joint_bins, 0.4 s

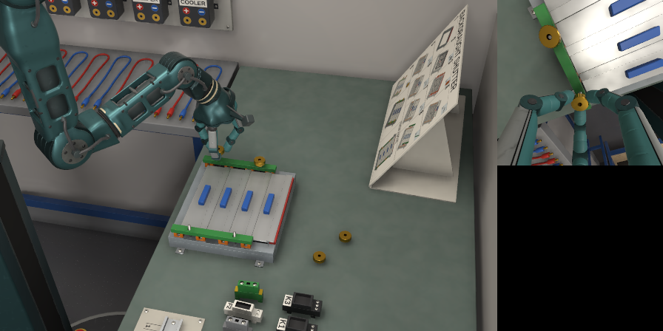R joints -29 -6 113 -10 -68 -165, 377 145 83, 0 0 -100, -97 -25 0, 20, tips 0 -19 152, 16 9 152, -16 9 152. Torso joints 829. Base. Camera 310 -994 1022, 9 75 -66, 99 -15 -4

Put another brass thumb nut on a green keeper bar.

129 128 125 129 131 127 9 128 128 128 128 128 128 128 128 128 128 128 128 128
